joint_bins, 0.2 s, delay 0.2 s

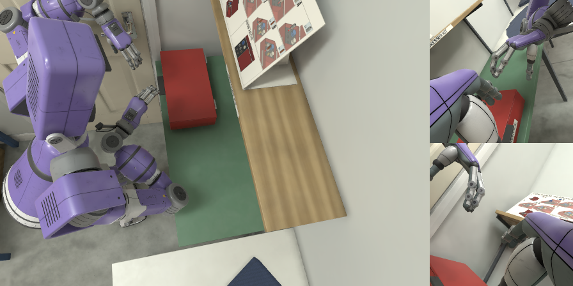R joints 69 14 -95 140 -41 -86 70, 332 144 211, 63 46 -62, 55 30 78, 94, tips 15 -7 124, 21 101 126, 4 101 125, -13 101 122. L joints 149 105 -101 125 -56 80 137, 315 312 272, 4 -8 -100, -37 92 -9, 93, tips 15 8 124, 21 -101 125, 4 -101 125, -13 -102 122. Torso joints 422. Base. Camera 259 -389 1113, 24 28 -93, 89 -43 11

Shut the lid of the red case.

done
